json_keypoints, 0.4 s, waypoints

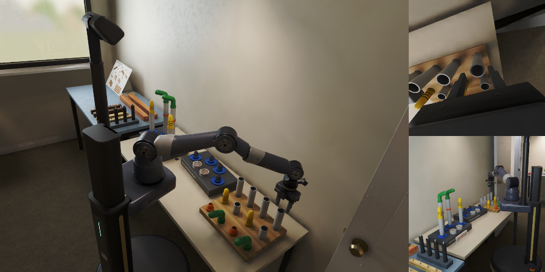R 406 -577 183, -1 1 -100, -24 -97 -1, 52. Base. Camera -616 -822 1085, 70 52 -49, 63 -77 8
{"arm": {"points": [406.9, -578.3, 303.4, 415.0, -542.3, 183.7, 397.5, -611.7, 183.1]}, "base": [0.0, 0.0, 0.000]}

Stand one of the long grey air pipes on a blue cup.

{"arm": {"points": [405.4, -578.6, 286.7, 414.6, -539.7, 166.9, 395.3, -615.9, 166.5]}, "base": [0.1, 0.1, 0.000]}
